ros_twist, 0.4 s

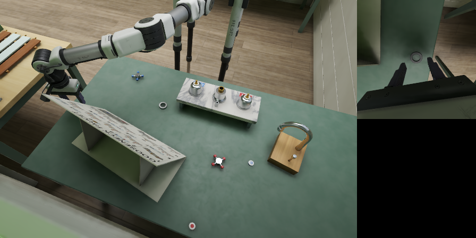R 785 -377 45, -2 0 -100, 29 -96 0, 55. Base. Camera 1125 220 719, -51 -19 -84, -34 94 0

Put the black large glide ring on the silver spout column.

twist: {linear: {x: -0.002, y: 0.000, z: -0.006}, angular: {x: -0.01, y: -0.01, z: 0.01}}
gripper: {position: 0.055}
cmd_vel: {linear: {x: 0.000, y: 0.000}, angular: {z: 0.000}}
